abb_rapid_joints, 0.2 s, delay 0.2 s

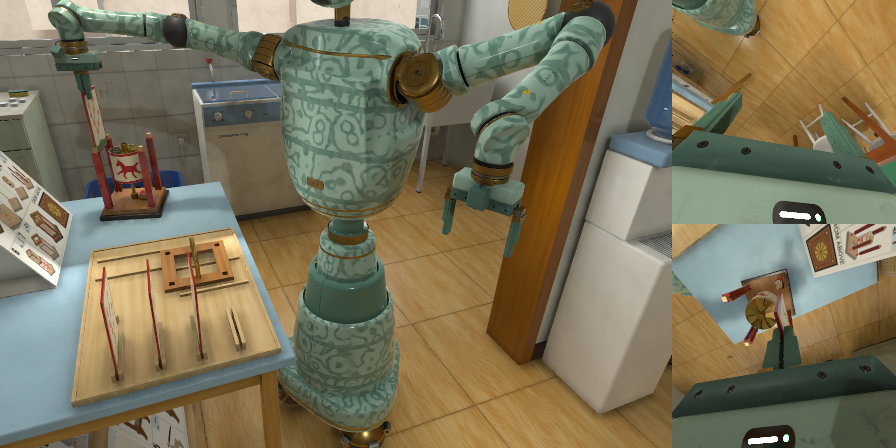R joints 132 74 -126 48 -123 119 -119, 385 -697 386, 0 1 -100, 76 -65 -1, 3. L joints 39 122 -56 130 121 -71 33, 239 485 290, 1 -1 -100, -1 100 -1, 110. Torso joints 386. Base. Camera 971 748 717, -68 -56 -48, -64 77 2
T_ROB_R: MoveAbsJ [131.7,73.9,-125.5,47.7,-123.4,119.5,-118.7], vmax, fine, tool0;
T_ROB_R: g_MoveTo 2.7;
T_ROB_L: MoveAbsJ [38.7,121.9,-55.9,129.7,121.0,-70.6,33.5], vmax, fine, tool0;
T_ROB_L: g_MoveTo 110.0;
Set_torso [385.5];
Set_base [0.0,0.0,0.0];

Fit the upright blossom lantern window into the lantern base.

T_ROB_R: MoveAbsJ [120.7,77.5,-122.0,52.9,-115.8,106.7,-110.0], vmax, fine, tool0;
T_ROB_R: g_MoveTo 0.0;
T_ROB_L: MoveAbsJ [38.7,121.9,-55.9,129.7,121.0,-70.6,33.4], vmax, fine, tool0;
